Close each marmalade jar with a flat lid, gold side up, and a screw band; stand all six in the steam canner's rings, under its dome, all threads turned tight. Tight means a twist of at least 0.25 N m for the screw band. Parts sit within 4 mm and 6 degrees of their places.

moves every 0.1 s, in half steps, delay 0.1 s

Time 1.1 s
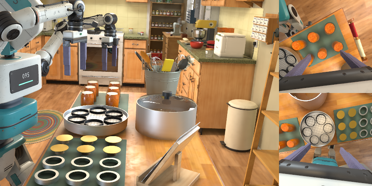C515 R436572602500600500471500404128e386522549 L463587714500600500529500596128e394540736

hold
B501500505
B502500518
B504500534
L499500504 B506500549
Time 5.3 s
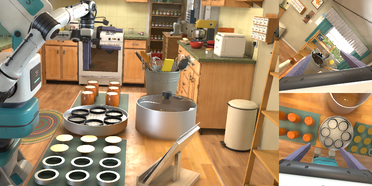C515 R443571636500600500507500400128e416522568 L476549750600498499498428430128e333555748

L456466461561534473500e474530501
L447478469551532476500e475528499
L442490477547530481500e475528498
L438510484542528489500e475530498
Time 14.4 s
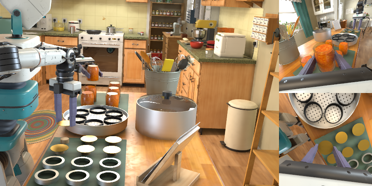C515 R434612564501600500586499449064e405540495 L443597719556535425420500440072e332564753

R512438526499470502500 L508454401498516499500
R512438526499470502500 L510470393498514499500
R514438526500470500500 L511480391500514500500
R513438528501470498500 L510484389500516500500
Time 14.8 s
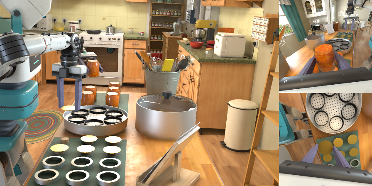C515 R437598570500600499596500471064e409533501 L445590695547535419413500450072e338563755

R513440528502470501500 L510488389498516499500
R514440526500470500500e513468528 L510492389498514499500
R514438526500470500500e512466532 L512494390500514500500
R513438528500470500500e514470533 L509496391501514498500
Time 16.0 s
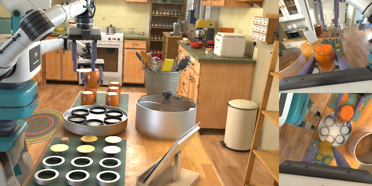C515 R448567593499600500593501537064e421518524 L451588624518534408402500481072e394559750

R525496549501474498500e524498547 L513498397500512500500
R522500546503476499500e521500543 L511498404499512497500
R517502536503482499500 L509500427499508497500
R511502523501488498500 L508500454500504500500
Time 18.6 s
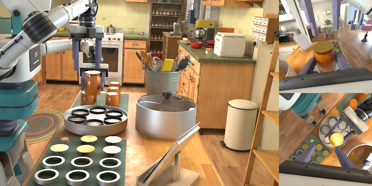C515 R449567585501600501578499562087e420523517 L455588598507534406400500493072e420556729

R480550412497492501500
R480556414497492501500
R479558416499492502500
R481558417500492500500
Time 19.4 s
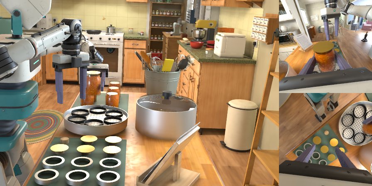C515 R441591547500600500570500572087e396548489 L455588598507534406400500493072e420556729

R481558417500492500500
R481558417498492499500
R481558417498492499500
R480558419498492499500
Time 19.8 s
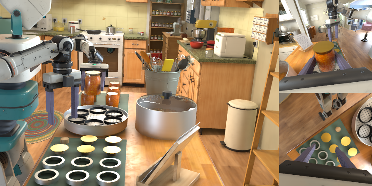C515 R437605528500600501566499575087e378560483 L455588598507534406400500493072e420556729

R482562430498492499500
R487566447498492499500
R494554468
R498536487500498500500
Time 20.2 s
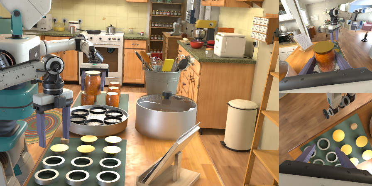C515 R434619514500600500561500579087e366566483 L455588598507534406400500493072e420556729

R499518497
hold
R499500502498500499500
hold
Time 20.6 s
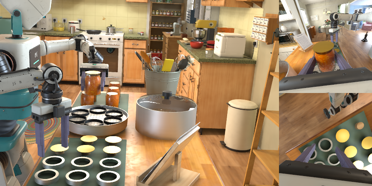C515 R434622514500600500560500580087e366566483 L455588598507534406400500493072e420556729

R500502500
R500512500e499510502
R500526500
R500538500
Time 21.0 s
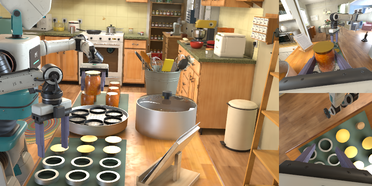C515 R434624514500600500560500580087e366567483 L455588598507534406400500493072e420556729

R500546500
R502540501
R502530501
R500516500
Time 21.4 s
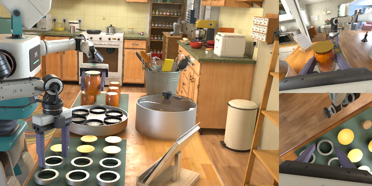C515 R434633514500600500560500580087e365567483 L455588598507534406400500493072e420556729

hold
hold
R500498500500500500460
R500498500500500500460
R500500500500500500460
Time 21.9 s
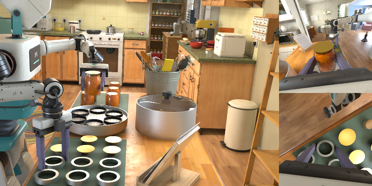C515 R434634514500600500560500580087e365567483 L455588598507534406400500493072e420556729

hold
hold
R500500500500500500460
R500496500500498500490
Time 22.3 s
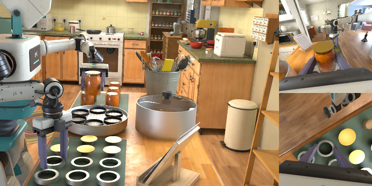C515 R434634514500600500560500580073e365567483 L455588598507534406400500493072e420556729

R500484500500494500490
R501466504500488500490
R502446518500480500500
R508434537500470500500
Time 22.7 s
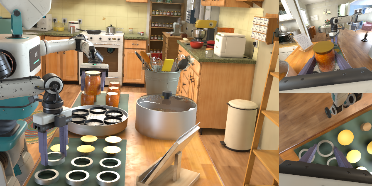C515 R434629514500600500555500584073e365567483 L455588598507534406400500493072e420556729

R514446567499464502500
R521462590499464502500
R521466601502464501500
R521462601502464501500
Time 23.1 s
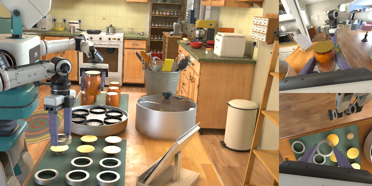C515 R438617533500600499527501596073e383559484 L455588598507534406400500492072e420556729

R521454597502462501500
R520444592503462499500e583446536
R520436586503462499500e571442538
R519428579502464501500
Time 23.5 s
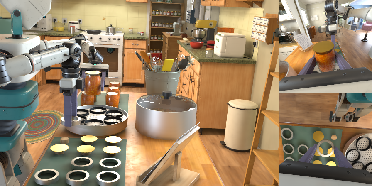C515 R443605554500600499498501600073e402547492 L455588598507534406400500493072e420556729

R515420571502464501500
R515414565500464500500
R513408560500464500500e543444551
R512408557500464500500e534444553
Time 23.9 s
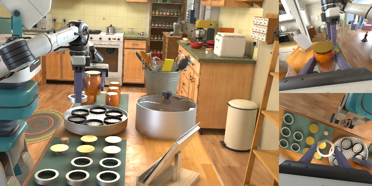C515 R446586569500600499470501596073e414535503 L455588598507534406400500493072e420556729

R513412560503464499500e534450559
R514420567502464501500e536454566
R519438579500464500500e540460574
R522460588500464500500e541468582
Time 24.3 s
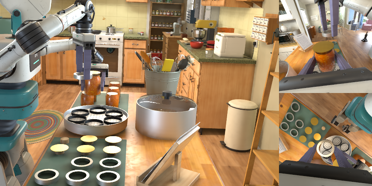C515 R449568584500600500445500583073e422525518 L455588598507534406400500493072e420556729

R522482595501464498500e541480582
R520498592501468498500e538488579
R517504572501478498500e527496561
R511504546503486499500e514500537
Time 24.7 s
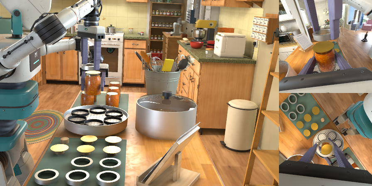C515 R453566601499600499428500569073e429521533 L455588598507534406400500493072e420556729

R505502521503492499500
hold
hold
hold
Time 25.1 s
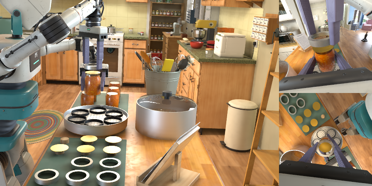C515 R454567606500600500425500566073e431521538 L455588598507534406400500493072e420556729

R500504500500498500500
R500508500500494500500
R500514500500488500500
R500520500500482500500
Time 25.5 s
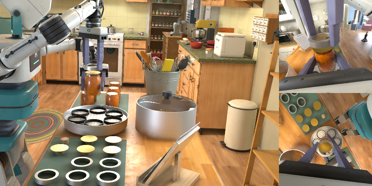C515 R454568606500600500421500562073e431523537 L455588598507534406400500493072e420556729

R500522500500482500500
R502518501500486500500
R500516500500492500500
R498514499500502500500
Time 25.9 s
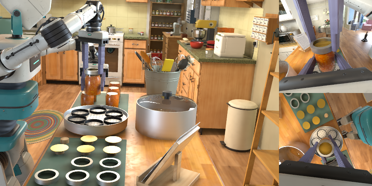C515 R454573606500600500415500553073e433525537 L455588598507534406400500493072e420556729

R500506500500526500500
R500504500500554500500e492484499
R500502500500582500500
R500502500498600499500e485476501
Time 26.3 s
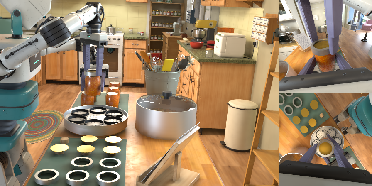C515 R454573606500600500441500581073e431523536 L455588598507535406400500493072e420556729

R500504500500608500500
R500504500500608500500e483474500
R500502500500608500500
R498502499498610499500e482472504
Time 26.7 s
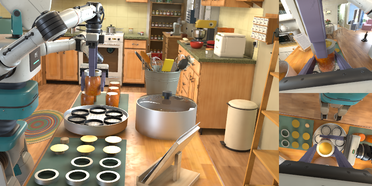C515 R454573606500600500518500598073e428518536 L455588598507535406400500493072e420556729

R500504500500610500500
R500504500500608500500e479474505
R500504500500608500500
R499502502500610500500e478470509
